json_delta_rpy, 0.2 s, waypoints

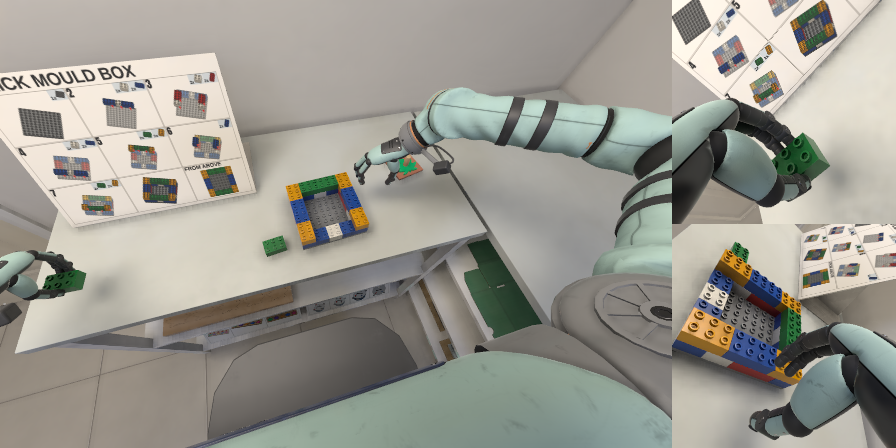R 461 -221 88, 0 0 -100, 35 94 0, 46, tips 12 10 105, 20 68 105, 5 69 105. L 376 399 86, 0 0 -100, -100 -2 0, 26, tips 13 -22 104, 21 -59 105, 6 -60 105. Base. Head -15 53. Camera 138 -20 528, 46 -16 -87, -26 -96 4

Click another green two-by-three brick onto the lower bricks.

{"right": {"position": {"x": 0.5, "y": 0.0, "z": -0.2}, "grip": 0.58, "thumb": {"thumb_x": 0.0, "thumb_y": 0.1, "thumb_z": 0.0}, "index": {"index_x": 0.0, "index_y": 0.2, "index_z": 0.0}}, "left": {"position": {"x": 3.1, "y": -8.2, "z": 3.6}, "rotation": {"roll": -0.2, "pitch": 0.0, "yaw": -0.1}, "grip": 0.13, "thumb": {"thumb_x": 3.2, "thumb_y": -28.7, "thumb_z": -11.1}, "index": {"index_x": -2.0, "index_y": 15.5, "index_z": -4.1}, "middle": {"middle_x": -0.7, "middle_y": 13.8, "middle_z": -4.9}}}
